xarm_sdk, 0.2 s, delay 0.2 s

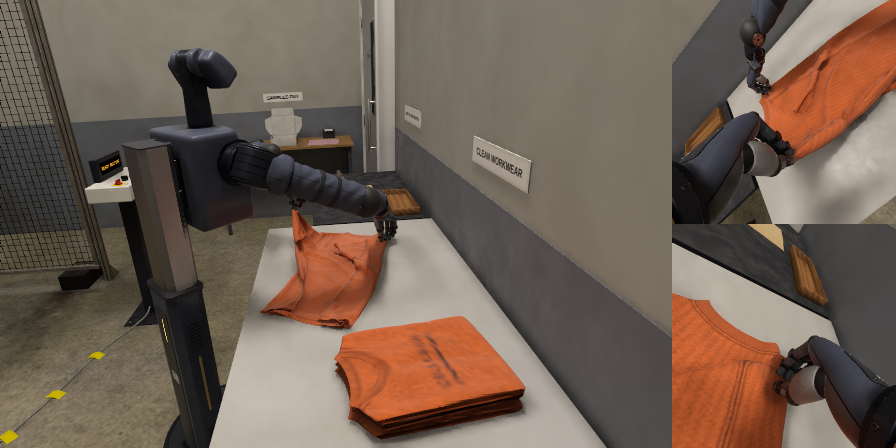R 671 -134 839, 0 0 -100, 92 40 0, 6, tips 15 37 124, 21 58 125, 4 57 125, -13 58 122, -27 60 110. L 434 104 988, -8 11 -99, -62 78 14, 0, tips 14 -39 125, 22 -50 125, 5 -51 126, -13 -47 121, -28 -49 110. Base. Camera -505 -1146 1499, 63 69 -36, 72 -69 -5
right.set_servo_cartesian([670.8, -133.9, 838.8, -180.0, -0.1, 113.5])
right.set_gripper_position(53)
right.move_thumb(15.2, 36.5, 124.3)
right.move_index(20.8, 57.6, 125.0)
right.move_middle(4.3, 57.4, 124.9)
right.move_ring(-12.7, 57.9, 121.8)
right.move_little(-27.3, 59.9, 109.6)
left.set_servo_cartesian([433.9, 103.9, 987.6, 172.0, 0.1, -141.6])
left.set_gripper_position(0)
left.move_thumb(14.5, -39.1, 125.3)
left.move_index(21.7, -49.7, 125.5)
left.move_middle(4.7, -50.7, 126.4)
left.move_ring(-12.9, -46.8, 121.2)
left.move_little(-27.9, -49.0, 109.5)
base.move(0.0, 0.0, 0.0)

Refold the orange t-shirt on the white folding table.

right.set_servo_cartesian([686.8, -150.9, 836.2, -180.0, 0.1, 109.8])
right.set_gripper_position(66)
right.move_thumb(14.2, 35.5, 124.8)
right.move_index(20.8, 58.8, 125.4)
right.move_middle(3.8, 57.5, 125.5)
right.move_ring(-12.7, 57.8, 121.8)
left.set_servo_cartesian([434.5, 103.7, 987.4, 172.0, 0.1, -141.6])
left.move_thumb(18.7, -72.1, 109.6)
left.move_index(19.1, -31.9, 117.8)
left.move_middle(5.0, -39.7, 120.4)
left.move_ring(-12.9, -46.6, 121.1)
left.move_little(-27.9, -49.7, 109.6)
base.move(0.1, 0.0, 0.0)
